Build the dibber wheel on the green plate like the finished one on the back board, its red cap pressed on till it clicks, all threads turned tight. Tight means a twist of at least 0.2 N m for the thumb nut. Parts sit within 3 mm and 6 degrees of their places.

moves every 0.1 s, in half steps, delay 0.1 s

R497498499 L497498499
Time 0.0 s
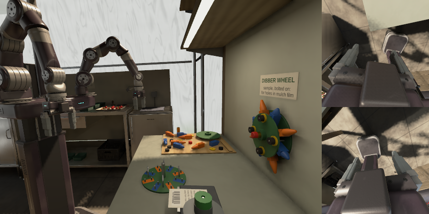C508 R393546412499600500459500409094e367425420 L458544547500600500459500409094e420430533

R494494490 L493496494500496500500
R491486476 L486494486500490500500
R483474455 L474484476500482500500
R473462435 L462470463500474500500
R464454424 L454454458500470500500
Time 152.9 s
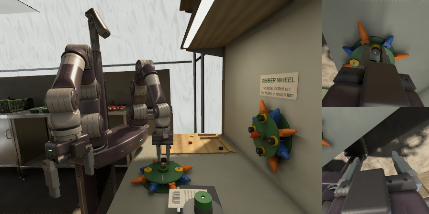C508 R436568353500600500458500409094e423471409 L501588425500600500600500502025e480479465

hold
L500500502500508500500
L500500502500550500500
L500500502500594500500
L500500502500612500500
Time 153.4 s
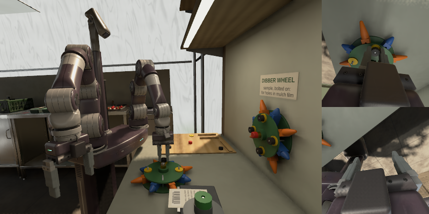C508 R436568353500600500458500409094e423471409 L501588425500600500600500494025e480479466

L500500502500616500500
L498500502500616500500
L498498502500616500500
L498498502500616500500
L498498502500616500500
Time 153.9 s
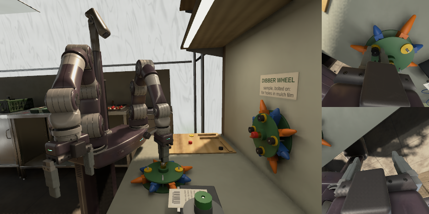C508 R437568353500600500458500409094e423471409 L501588425500600500539500408025e480479466

L498498502500616500500
L498498502500616500500
Re500500500 L498498504500616500500e502494496
L498498504500618500500
L498498504500616502500
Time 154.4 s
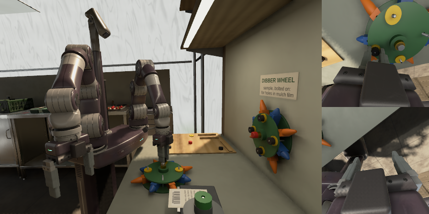C508 R436568353500600500458500409094e423471409 L501588425501600500435500424025e480479465

L498498504500616502500
L498498504500616500500
L500498504502616500500
L500498504502616500500
L500498504500616500500
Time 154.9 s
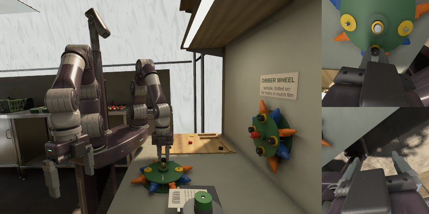C508 R436568353500600500458500409094e423471409 L501588425500600500403500524025e480478465

L500498504500618500500
L500498504500616500500
L500498504500616500500
L500498504500616500500
L500498504500616500500
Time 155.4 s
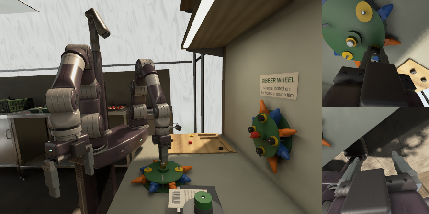C508 R436568353500600500458500409094e423471409 L501588425500600500479500598024e480478465

L500498502500614500500
L500498502500606500500
L500498502500592500500
L500498502500554500500
L500498502500518500500
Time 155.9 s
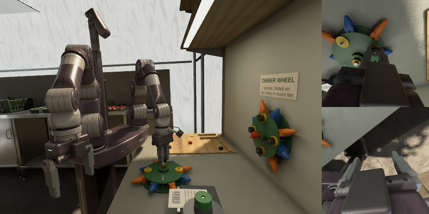C508 R436568353500600500458500409094e423471409 L501588425500600500572500569024e480479465

hold
hold
L500498502500450500510
L500498502500402500507
L500498502500386500500
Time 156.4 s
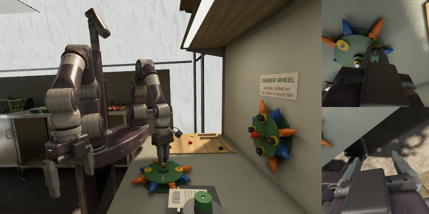C508 R436568353500600500458500409094e423471409 L501588425501600500567500574032e480479465

L500498502500384500500
L500498502500384500500
L500500502500384500500
L500500502500384498500
L500500502500384498500
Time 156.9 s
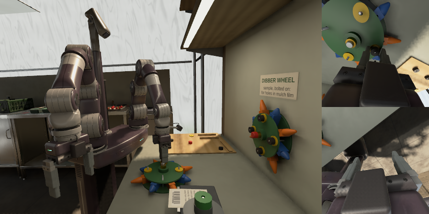C508 R436568353500600500458500409094e423471409 L501588425500600500464500593032e480479465

L498498502500384500500
L500498502500382500500
L500500502500384500500
L500500502498384500500
L500498502498384500500
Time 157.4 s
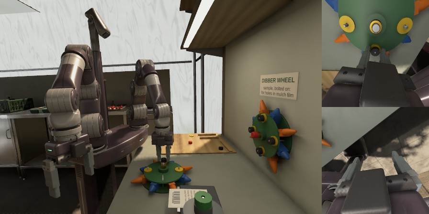C508 R436568353500600500458500409094e423471409 L501588425500600500400500508032e480479465

L498498502500386500500
L498500502500384500500
L500500502500384500500
L500498502500384500500
L500498502500384500500
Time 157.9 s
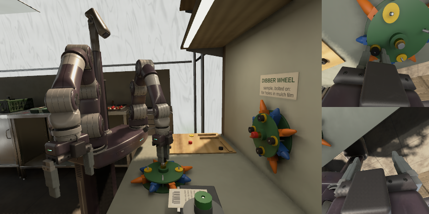C508 R436568353500600500458500409094e423471409 L501588425501600500448500414032e480479465

L500500502500384500500
L500500502498384500500
L500498502498384500500
L500498502500386500500
L500498502500386500500
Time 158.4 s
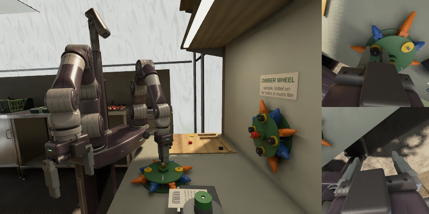C508 R436568353500600500458500409094e423471409 L501588425500600500554500416032e480479465

L500500502500398500468
L500500502500440500500
L500498502500478498500
hold
L500498502500510500500
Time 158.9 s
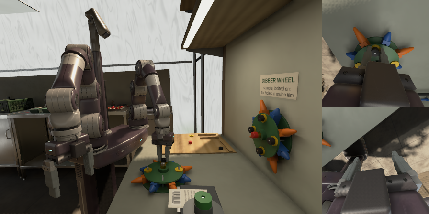C508 R436568353500600500458500409094e423471409 L501588425500600500596500472024e480479465

L500498502500552500500
L500498502500594500500
L498498502500612500500
L498498502500616500500
L498498502500616500500
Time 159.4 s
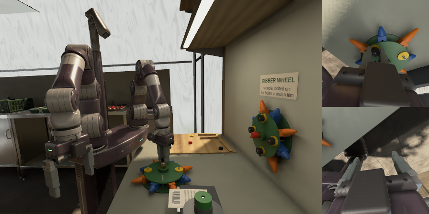C508 R437568353500600500458500409094e423471409 L501588425501600500563500423024e480479465

L498498502500616500500
L498498502500616502500
L498498502500616502500
L498498504500616500500
L498498504500616500500
